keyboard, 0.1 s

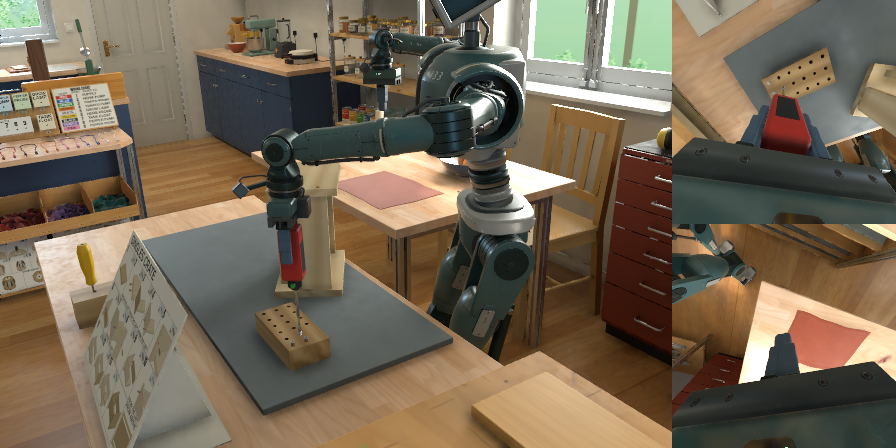R 129 387 1970, 0 100 0, -88 1 48, 0. L -115 490 1099, -1 100 0, 16 0 99, 42. Base. Camera 737, -2 37 93, 100 5 0

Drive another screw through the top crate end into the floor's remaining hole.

L> r8 x10
